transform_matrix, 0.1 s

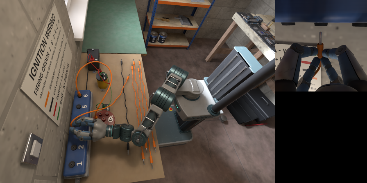R 821 224 1009, 98 -20 0, 14 70 70, 15, tips 0 -23 157, 16 0 156, 0 11 158, -16 0 158. Base. Camera 638 479 1715, -20 -53 -83, -98 15 14
matrix: 0.143 0.139 0.980 0.821 0.689 0.696 -0.200 0.224 -0.710 0.704 0.004 1.009; gripper: 0.015; thumb: 0.000 -0.023 0.157; index: 0.016 0.000 0.156; middle: 0.000 0.011 0.158; ring: -0.016 0.000 0.158
base: 0.000 0.000 0.000

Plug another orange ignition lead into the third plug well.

matrix: 0.133 0.149 0.980 0.823 0.680 0.706 -0.200 0.226 -0.721 0.692 -0.008 1.005; gripper: 0.000; thumb: 0.000 -0.008 0.150; index: -0.005 0.000 0.145; middle: 0.000 -0.012 0.143; ring: 0.008 0.000 0.144
